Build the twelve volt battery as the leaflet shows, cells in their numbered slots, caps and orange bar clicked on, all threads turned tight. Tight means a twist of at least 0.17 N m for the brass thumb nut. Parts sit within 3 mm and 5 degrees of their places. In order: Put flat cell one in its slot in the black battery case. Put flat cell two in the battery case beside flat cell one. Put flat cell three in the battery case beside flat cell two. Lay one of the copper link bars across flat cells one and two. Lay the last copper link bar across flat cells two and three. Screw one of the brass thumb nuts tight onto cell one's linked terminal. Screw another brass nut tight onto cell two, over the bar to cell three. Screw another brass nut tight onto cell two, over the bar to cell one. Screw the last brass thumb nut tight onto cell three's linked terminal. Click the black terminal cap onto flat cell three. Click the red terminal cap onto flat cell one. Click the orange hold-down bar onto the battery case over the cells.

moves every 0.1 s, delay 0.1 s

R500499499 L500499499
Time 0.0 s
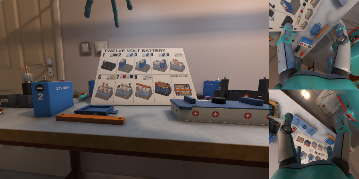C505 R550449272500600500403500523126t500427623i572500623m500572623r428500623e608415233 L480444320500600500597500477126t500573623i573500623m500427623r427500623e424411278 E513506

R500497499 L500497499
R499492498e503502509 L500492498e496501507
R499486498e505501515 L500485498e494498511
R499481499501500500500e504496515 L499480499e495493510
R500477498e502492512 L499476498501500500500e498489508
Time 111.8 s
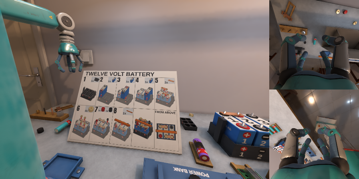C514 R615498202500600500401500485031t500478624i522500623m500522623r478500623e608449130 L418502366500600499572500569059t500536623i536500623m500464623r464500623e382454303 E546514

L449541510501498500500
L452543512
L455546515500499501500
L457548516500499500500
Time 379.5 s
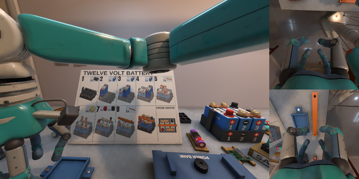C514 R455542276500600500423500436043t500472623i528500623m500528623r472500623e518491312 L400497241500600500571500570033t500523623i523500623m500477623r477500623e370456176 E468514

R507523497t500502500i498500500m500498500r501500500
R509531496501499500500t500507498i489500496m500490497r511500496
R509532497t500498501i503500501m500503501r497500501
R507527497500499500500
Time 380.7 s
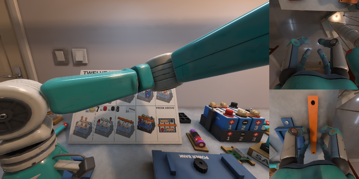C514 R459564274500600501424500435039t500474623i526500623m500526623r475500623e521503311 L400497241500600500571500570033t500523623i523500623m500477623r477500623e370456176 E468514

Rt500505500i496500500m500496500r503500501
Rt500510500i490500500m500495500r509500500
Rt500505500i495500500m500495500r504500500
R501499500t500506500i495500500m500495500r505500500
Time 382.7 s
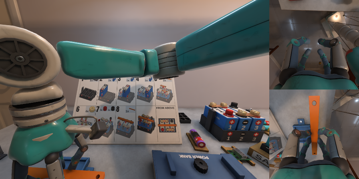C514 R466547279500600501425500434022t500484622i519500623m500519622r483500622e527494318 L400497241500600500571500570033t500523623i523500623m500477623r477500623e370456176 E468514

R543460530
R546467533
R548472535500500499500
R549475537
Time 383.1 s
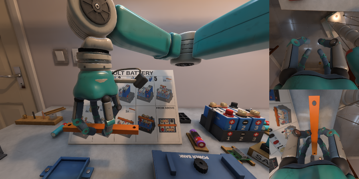C514 R484530292499600501425500434022t500484622i519500623m500519622r483500622e547484327 L400497241500600500571500570033t500523623i523500623m500477623r477500623e370456176 E468514

R549475537
R550476536
R551477534e563478491 Le500500500
R554480532
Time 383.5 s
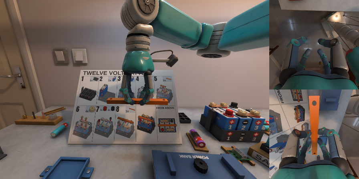C514 R502521306499600501425500434022t500484622i519500623m500519622r483500622e574477329 L400497241500600500571500570033t500523623i523500623m500477623r477500623e370456176 E468514

R557482529
R559487525
R561490522
R563493519
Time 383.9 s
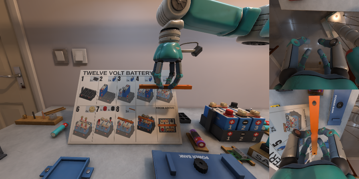C514 R529513320499600501425500434022t500484622i519500623m500519622r483500622e601468319 L400497241500600500571500570033t500523623i523500623m500477623r477500623e370456176 E468514

R565495515
R565499512
R565501511
R564504512500499499500
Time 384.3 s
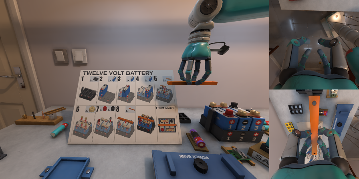C514 R556511328499600501425500434022t500484622i519500623m500519622r483500622e623455298 L400497241500600500571500570033t500523623i523500623m500477623r477500623e370456176 E468514

R565506515
R562510518e506484472
R560514522
R554517524
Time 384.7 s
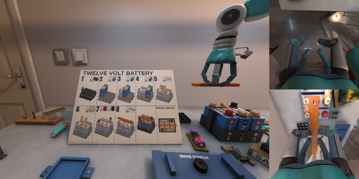C514 R584515334500600500425500433022t500484622i519500623m500519622r483500622e629443280 L400497241500600500571500570033t500523623i523500623m500477623r477500623e370456176 E468514

R547517522
R532513517
R520508511
R509503505t500528479m501460464
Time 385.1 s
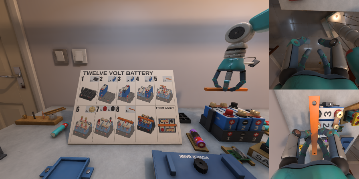C514 R603522343500600500426500433022t500484622i519500623m500519622r483500622e629443280 L400497241500600500571500570033t500523623i523500623m500477623r477500623e370456176 E468514

hold
hold
hold
R498502494
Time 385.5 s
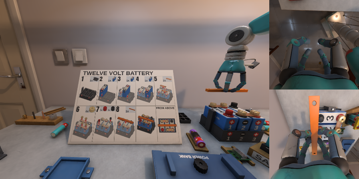C514 R606523345500600501426500433022t500484622i519500623m500519622r483500622e629444281 L400497241500600500571500570033t500523623i523500623m500477623r477500623e370456176 E468514

R496506488
R494512479
R492517472
R491518471
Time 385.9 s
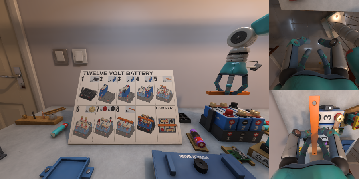C514 R604525342500600501426501433022t500484622i519500623m500519622r483500622e629442279 L400497241500600500571500570033t500523623i523500623m500477623r477500623e370456176 E468514

R492517475i458500461m501459464r540500463
R495516485
R498516494
R499513499
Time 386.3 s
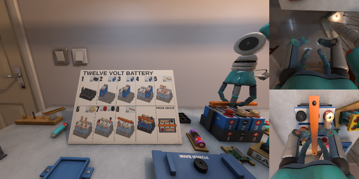C514 R601534330500600501426501433022t500484622i519500623m500519622r483500622e629440276 L400497241500600500571500570033t500523623i523500623m500477623r477500623e370456176 E468514

R500509500
R500505499
hold
R499500499
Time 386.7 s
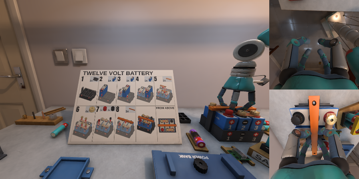C514 R601539330500600501426501433022t500484622i519500623m500519622r483500622e629442278 L400497241500600500571500570033t500523623i523500623m500477623r477500623e370456176 E468514

hold
hold
R500503500
R500507500
R500510499
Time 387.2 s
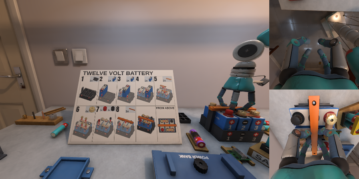C514 R601539330500600500426500433022t500484622i519500623m500519622r483500622e629442279 L400497241500600500571500570033t500523623i523500623m500477623r477500623e370456176 E468514

R499513499t500530477i458500462
R499513499
Rt500531476i458500461m500459463r541500462
hold
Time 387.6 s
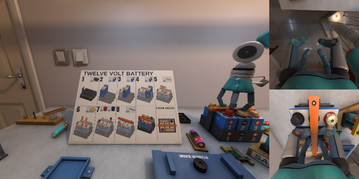C514 R601539331500600501426501433022t500484622i519500622m500519622r483500622e629443280 L400497241500600500571500570033t500523623i523500623m500477623r477500623e370456176 E468514

hold
R499509499
R499504499
R499500499
R499496499
R499495499
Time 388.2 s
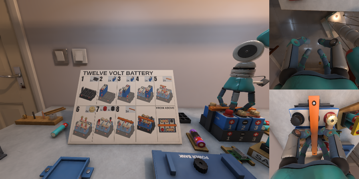C514 R601539330500600500426500433022t500484622i519500622m500519622r483500622e629442279 L400497241500600500571500570033t500523623i523500623m500477623r477500623e370456176 E468514

hold
hold
R500498499500500500500 B500500500
hold
hold
